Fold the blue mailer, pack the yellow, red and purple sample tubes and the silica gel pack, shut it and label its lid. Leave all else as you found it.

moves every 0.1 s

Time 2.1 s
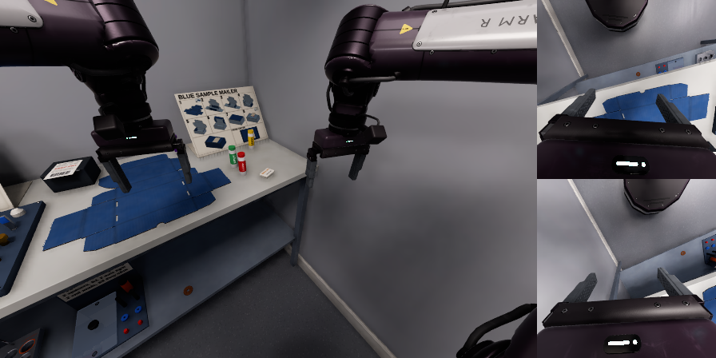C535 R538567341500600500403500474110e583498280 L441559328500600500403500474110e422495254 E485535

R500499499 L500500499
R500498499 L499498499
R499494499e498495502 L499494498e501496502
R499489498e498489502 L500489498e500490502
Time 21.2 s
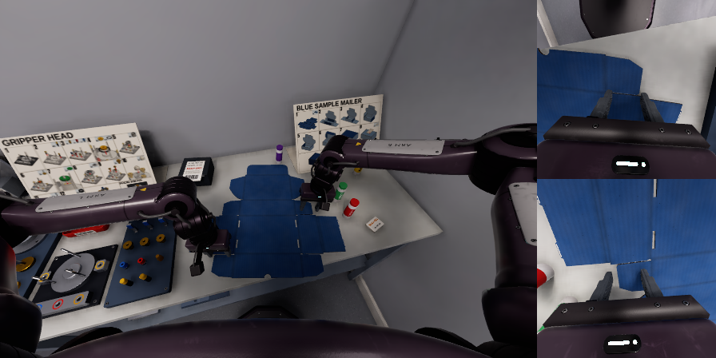C549 R538651345490600501400490500050e593547300 L460651303509600498400509500050e386565284 E500549

R496493547 L504490553492500500500e526475531
R497494548500500499500 L503491556493499501500e532471533
R497493546 L503493554494499501500e535475531
R497492541 L503494553496499501500e539481527
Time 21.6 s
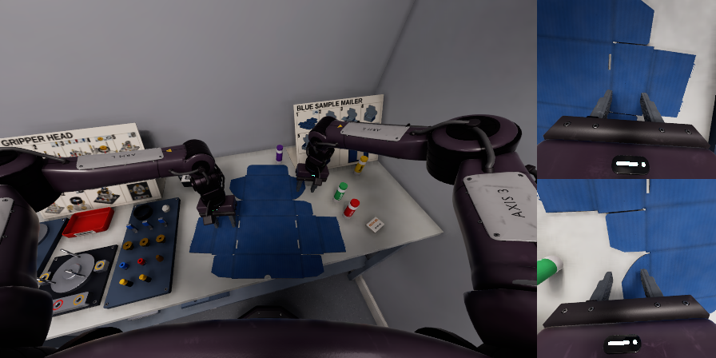C549 R536649366491600500400491500050e577548305 L462648327508599487400508498050e399554296 E500549

R498493524 L502495554498499501500e540489525
R499497507 L501496555e542497522
R501499499 L501499554502500500500e543501519
L501502555505500500500
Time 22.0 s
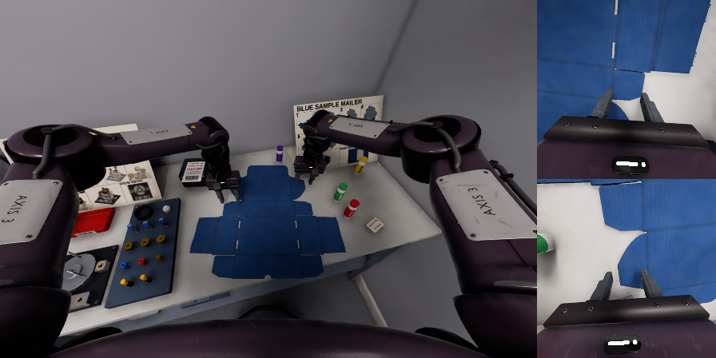C549 R536648373491600500400491500050e570550308 L462647352508599485400508497050e417552305 E500549

L501503555510501500500
R500502498 L500505551513502500500
R500511498 L499513531510501500500
R500520498 L499522508
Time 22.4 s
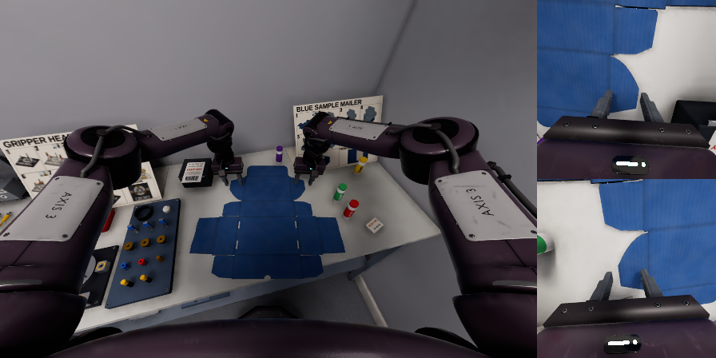C549 R535651373491600500400491500050e569552308 L462650373508600499400508500050e428555308 E500549

R500518498 L499521498
R500511498 L499513498
R500505498 L500506498
hold
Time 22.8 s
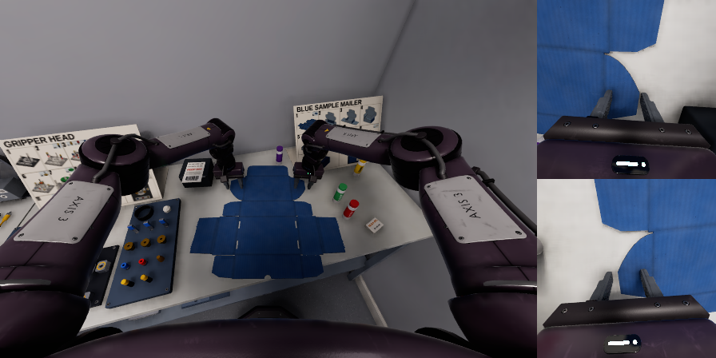C549 R535656373491600501400491500050e568555308 L463656374508600500400508500050e430559309 E500549

hold
R497503498
R493502498 L501502497
R490502498 L504502497
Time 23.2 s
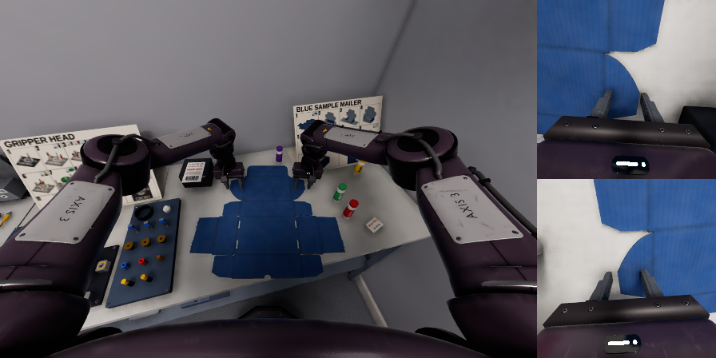C549 R535656374492600501400492500051e566556309 L462656374508600500400508500051e430559309 E500549

R488502498500499501500 L507502497
R490501498 L507501497
R492500498 L506500497
R493494498500500502500 L505494497500500498500
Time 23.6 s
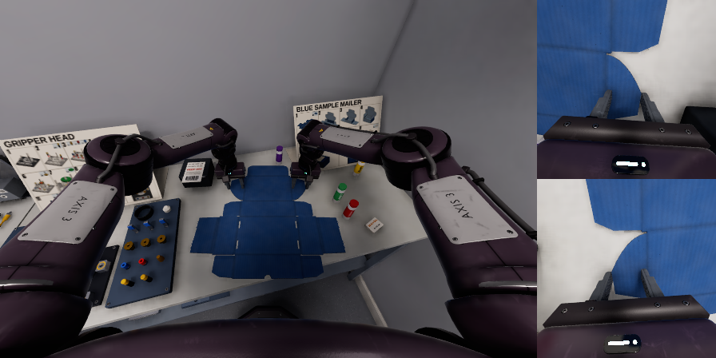C549 R533656373493600500400493500051e565556309 L464656374507600500400507500052e431559309 E500549

R492487498500500504500 L506487497500500497500
R490480497 L509481497500500496500
R488477497500499504500 L513478497500501496500
R484478497500499505500 L516478496500501496500
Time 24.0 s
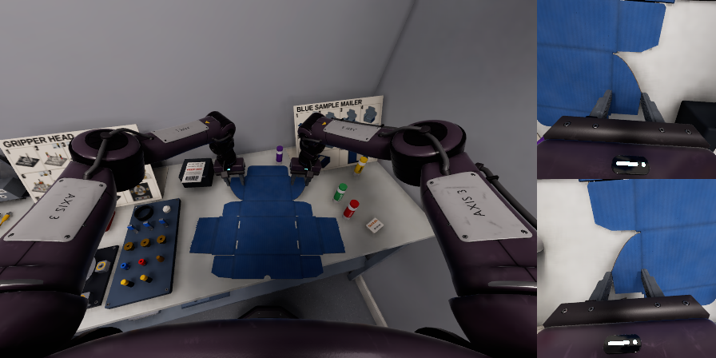C549 R531649373491600500400491500051e567552308 L465650374509600500400509500052e429556308 E500549

R485483497500499506500 L516482497500500495500
R504496498500500507500 L496497498500500493500
R520510499500500509500 L480511498500500491500
R521516498500500509500 L479516497500500490500
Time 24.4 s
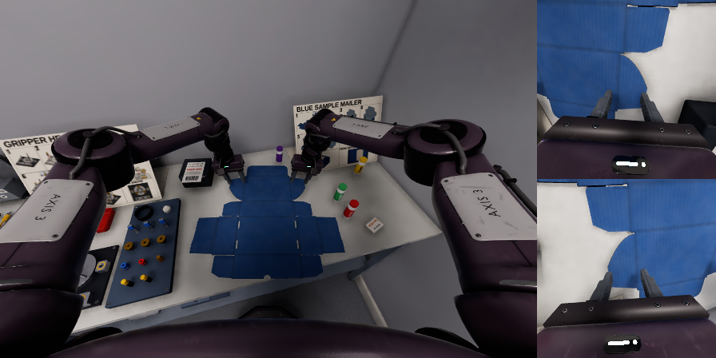C549 R532648373480598500402480500050e573552307 L464648373519598500402519500050e423556307 E500549

R512514498500500509500 L488514498500500490500
R505511498500500509500 L495511498500500491500
R501507498500500508500 L499508497500500492500
R500503498500500505500 L501504498500500495500
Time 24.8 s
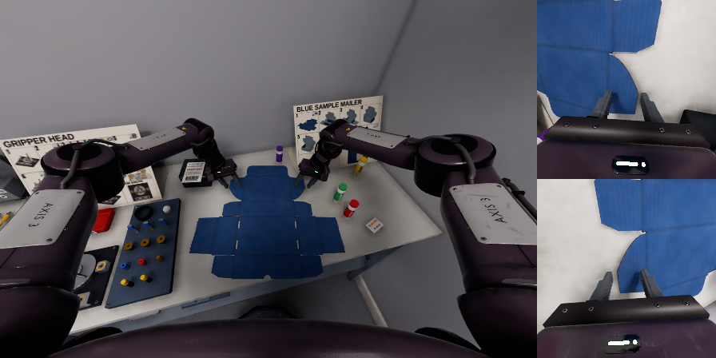C549 R535653373468595500405468499050e579557305 L461653373532595500405532500050e417561305 E500549

R500501498
R500500498
hold
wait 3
R500499498500500501500 L500498496
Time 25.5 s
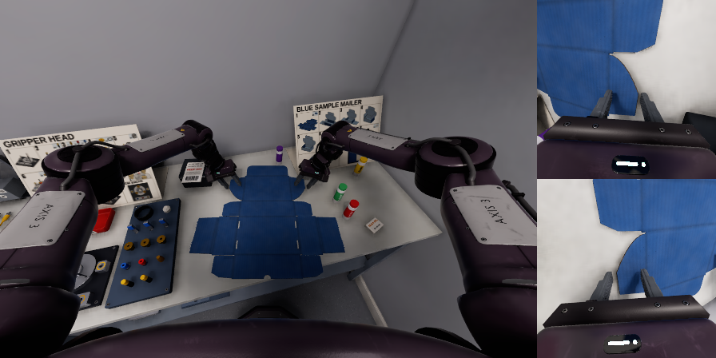C549 R535654373466594500406466499050e580558305 L462654373534594500406534500050e417561305 E500549

hold
hold
hold
R497502498500501496500 L503501498500500502500
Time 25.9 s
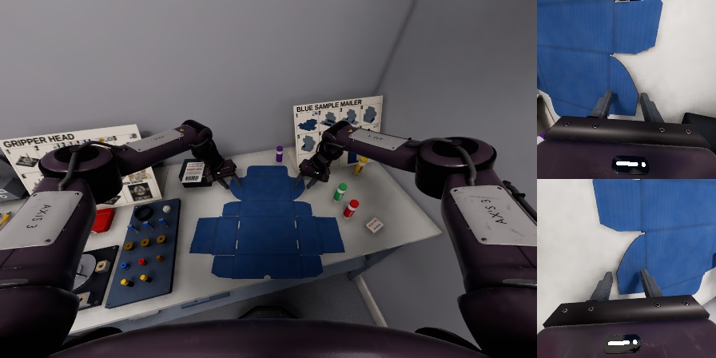C549 R535654373465594500406465499050e580558305 L462653373534594500406534500050e416561305 E500549

R494503498500501493500 L507502499500499503500
R493502498500500495500 L507495499500499500500
R493499498 L505486498500500496500
R493492498501500504500e500497500 L507479498500500494500e496492501
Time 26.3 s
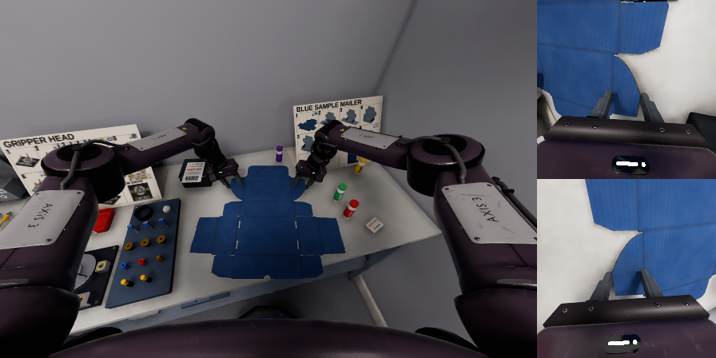C549 R533654373473596500404473501051e576557306 L464651373534594500406534499051e416560305 E500549

R492484498500499508500 L512477498500500493500
R490478497500499509500 L520477498500501494500
R486476497500500509500 L525482498500501496500
R482478498500500507500 L526492498500500497500
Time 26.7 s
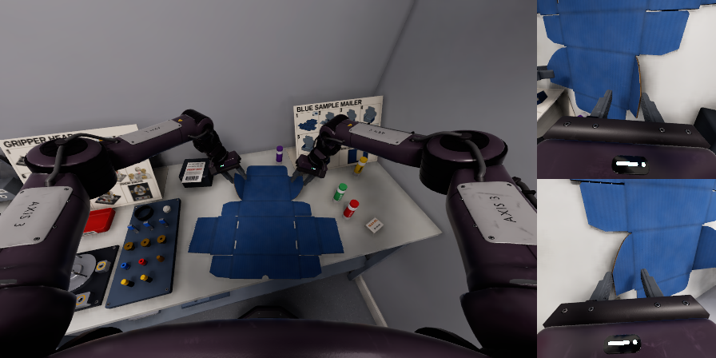C549 R529646373462593500407462500050e581554305 L470642373541591500409541500051e415557305 E500549

R478482498 L526501498
R474491498500500502500 L524506498
R473500498500500502500 L521508498
R476505498 L518509499
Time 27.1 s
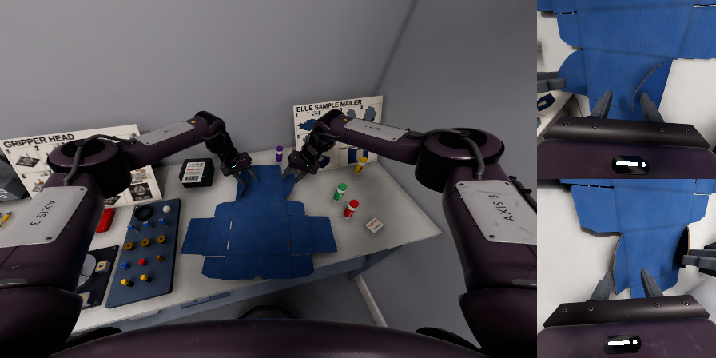C549 R519643373459591500409459500050e578554306 L481645373542591500409542499050e421560306 E500549

R478507498 L515511499
R482509498 L511513498
R485511498 L506513498
R489513498 L503513498
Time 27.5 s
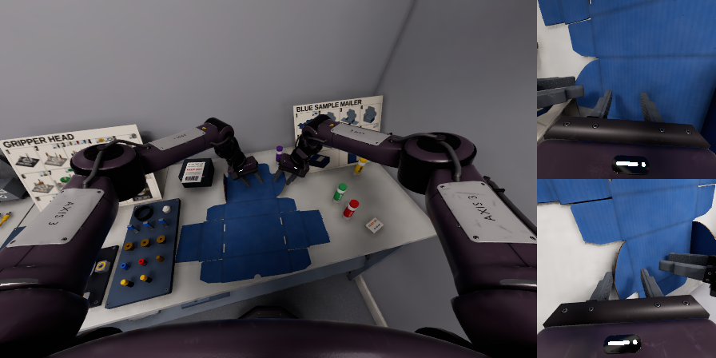C549 R511647373458591500409458500050e572558307 L486650373542591500409542499050e426563307 E500549

R493513498 L501512498
R496513498 L501507498
R497513498 L501501498
R498509499e491504500 L500487498500500502500
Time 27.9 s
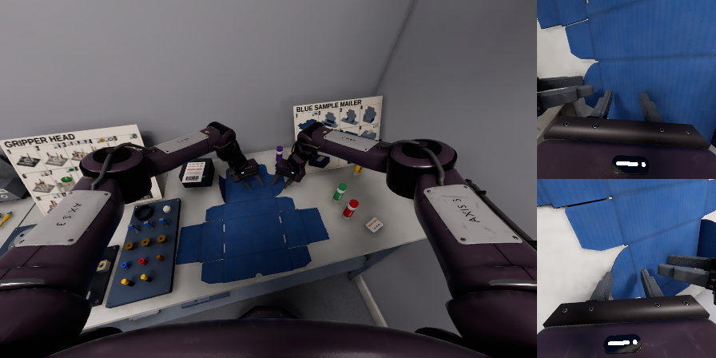C549 R509653373459591500409459501050e568562308 L486653374542591500409542499050e427565308 E500549

R499500499 L499471498500500505500e503480504
R501485498500500498500 L495461499500500509500e507471503
R502470498500500495500 L490461495500500511510e506472504
R505460498500500492500 L482467482500500510500e488477498
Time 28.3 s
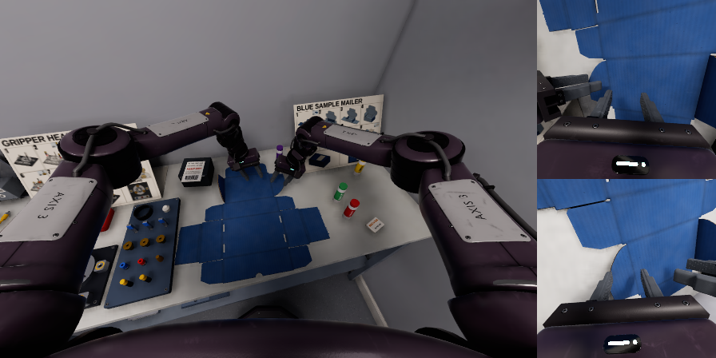C549 R509646373462592500408462500050e569556307 L484638372530595500405530500050e427553308 E500549

R509460495500500489510 L473476469500500508500
R519469485500499488500 L467492462499500508500
R529479475501499489500 L467504462499500508500
R536494468500500490500e529485491 L471516464499500508500
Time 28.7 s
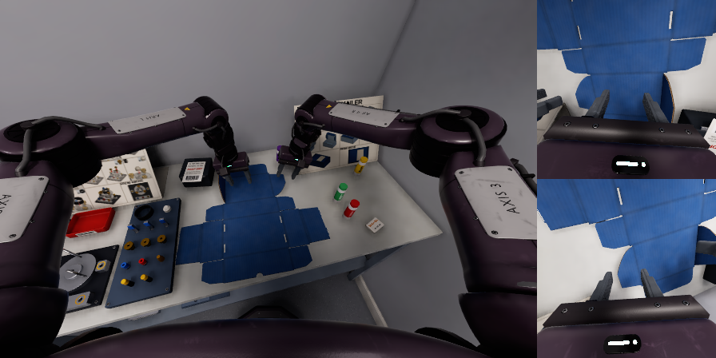C549 R518633368478598501402478499056e575544306 L472634358518598500402518499060e412549303 E500549

R536506465499500491500e526491491 L475525467500500508500
R531517465499500493500 L477533471500501507500
R526525465500500494500 L479534475499501505500
R521530467500500495500 L487521485499500503500
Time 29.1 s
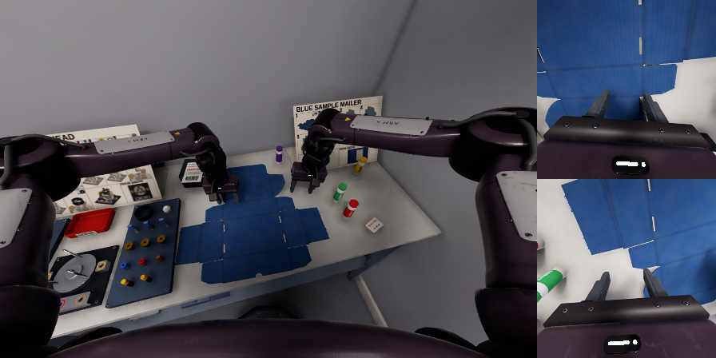C549 R531640353489599501401489500060e587544302 L461647346508600500400508500060e403554299 E500549

R517530472499500496500 L496506494
R511520482
R504507492
R501500498
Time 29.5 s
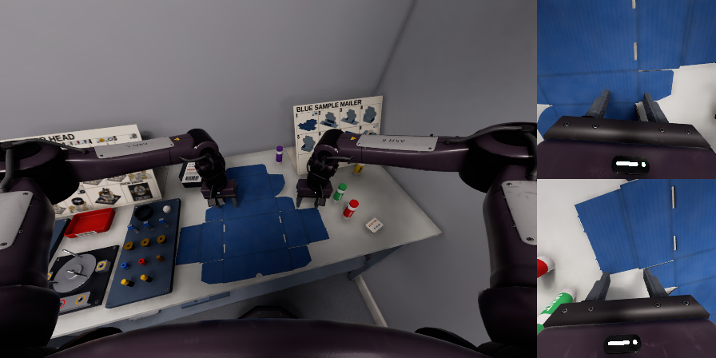C549 R536649345493600500400493500060e591548300 L460649345507600499400507500060e403554299 E500549

hold
hold
hold
hold
L500500500
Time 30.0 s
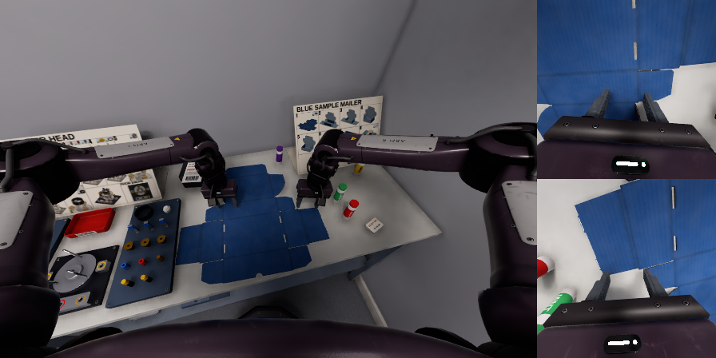C549 R536649345493600500400493500060e591548300 L460649345507600499400507500060e403554299 E500549

hold
hold
hold
R483499506501496500500e479498510 L485499493501495500500
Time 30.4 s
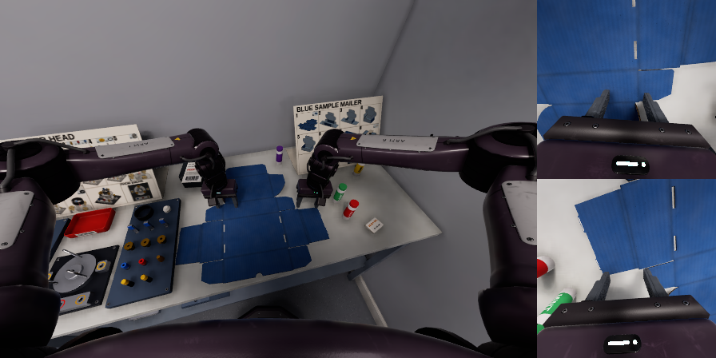C549 R535649345493600500400493499060e591548300 L459649345507600500400507499060e403554299 E500549

R467499513501491500500 L470499487501491500500
R460499515500489500500 L463499486501490500500e474498480
R464501513500490500500 L465501487500490500500e478498483
R480511508500494500500 L479511492500494500500e490503490
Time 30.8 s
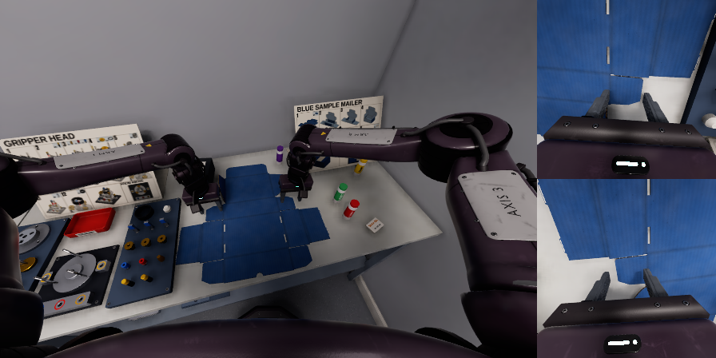C549 R520649352493600499402493484060e577548306 L445650340507600502402507484060e392553290 E500549

R496521502 L494520496
R503519499 L502518499
R502512499 L504511499
R498504499501500500500 L503504499
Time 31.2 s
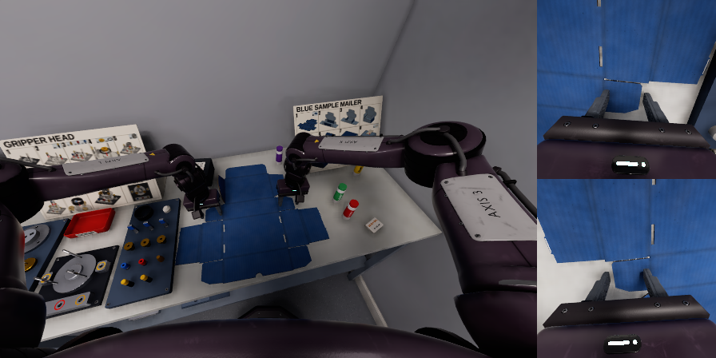C549 R519656352493600499402493484060e572552307 L444657340507600502402507484061e391557290 E500549

R496502498 L504502499
R494502498 L507502500
R492502497 L509501500
R492501497 L509501500
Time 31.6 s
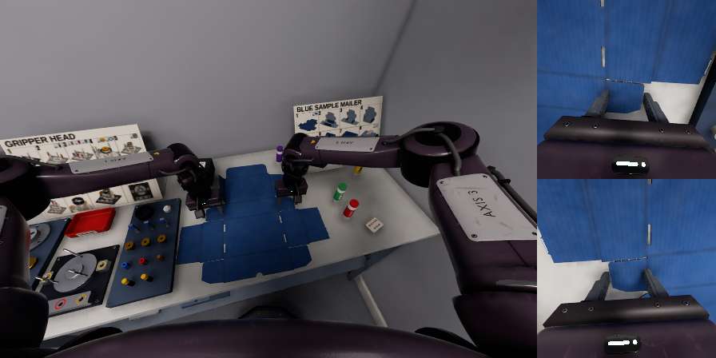C549 R518657352495600499401495484061e571553308 L445657340505600502401506484061e393557292 E500549

R494499497 L507499499
R496494498500500503500 L506494499
R495487498 L506487499501500496500
R493481497499500504500 L508480500
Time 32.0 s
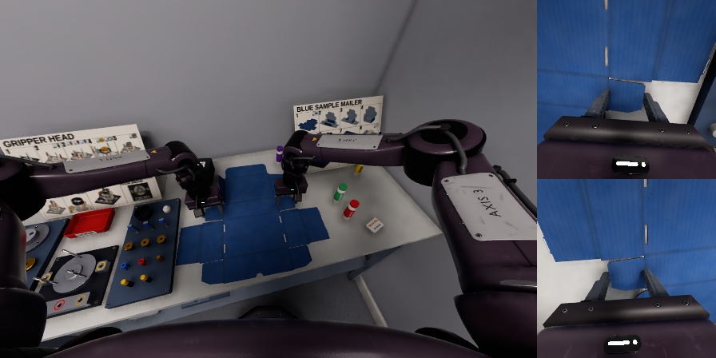C549 R517653352493600499402493484061e572551307 L446653339507600502402507483062e392556290 E500549

R490478496499500505500 L511477500501500496500
R487478495 L514477501501500496500
R488482496499500505500 L514481501501500495500
R500496498499499508500e514499497 L501496499501501492500
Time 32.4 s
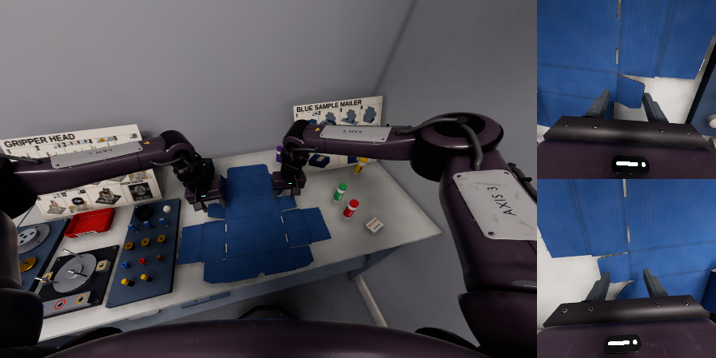C549 R513645351487599498402487484060e574548307 L450646340513599503402513484060e391554290 E500549

R517510501498500510500 L484510497501500490500
R518514501498500511500 L483514496502500489500
R512513501499500510500 L490513497502500490500
R506511499499500509500 L497510498502500491500
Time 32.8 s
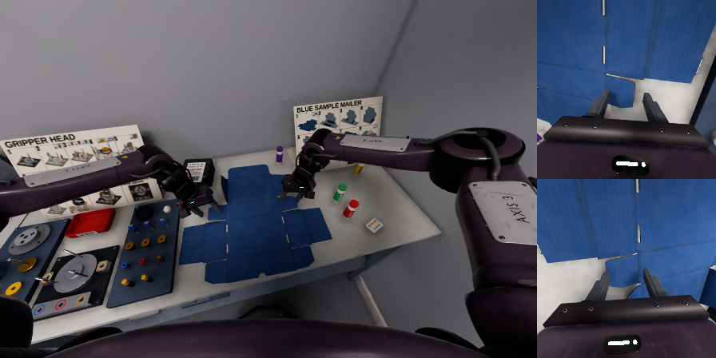C549 R519652352473596496405472484060e584553304 L444652339528596505405528484060e383557281 E500549

R502508499499500508500 L500507499502500492500
R500504499499500505500 L501503499501500495500
L501501499
R501500499500500501500
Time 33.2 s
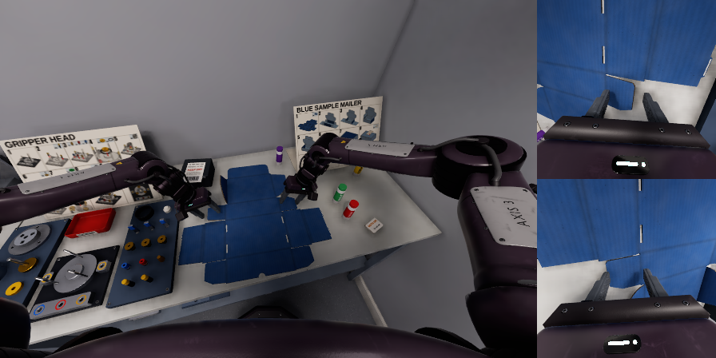C549 R519654352467594495407466484060e586556303 L444654339533594506407534485060e381559278 E500549

hold
hold
hold
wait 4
L502476499502504500480
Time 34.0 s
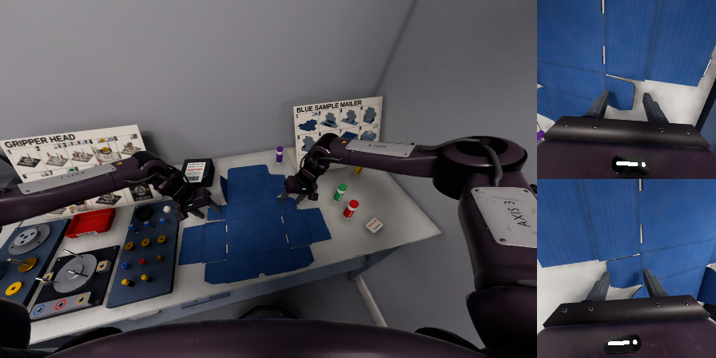C549 R519654352466594495407466484060e587556302 L444653339533594506407534485060e382559278 E500549

L506457500503511501500e500482500
R501499498 L516471501506522503500e509485513
L527496503509532504500e518496523
L532507505511536503500e520500526
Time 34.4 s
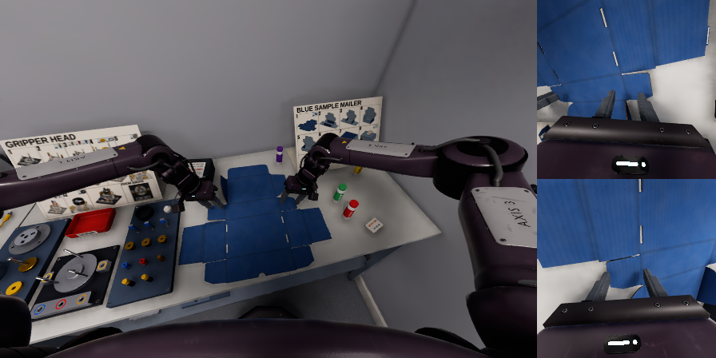C549 R519653352466594495407466484060e587555303 L452644341532595504408530525040e384553282 E500549

L531508505511536503500e521498526
L531507504511536504500e525496526
L531507503511537504500e526496526
L530507503511537504500
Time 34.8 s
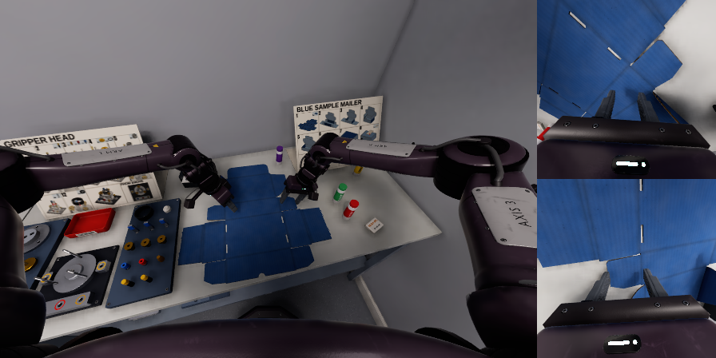C549 R519653352466594495407466484060e587555302 L466647343529596503436517575040e394552292 E500549

L530507503511536504500
L530508504512536503500
L529508504511534503500
L517510502506520502500e520499513
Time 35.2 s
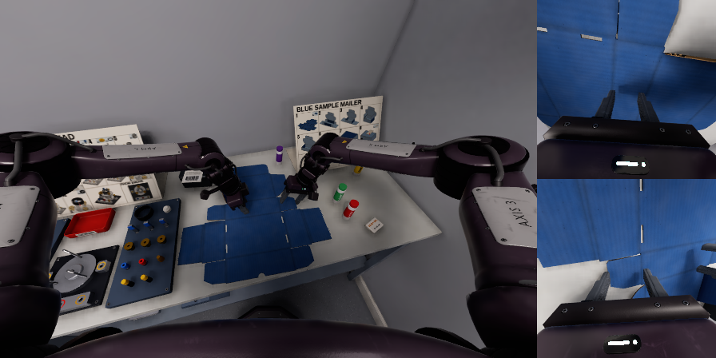C549 R519653352466594495407466484060e587555302 L478651345526597504481501598040e405551300 E500549

L505513500502506501500
L500514499
R500501498500500497500 L499514498
R503508498502500485500 L499508499
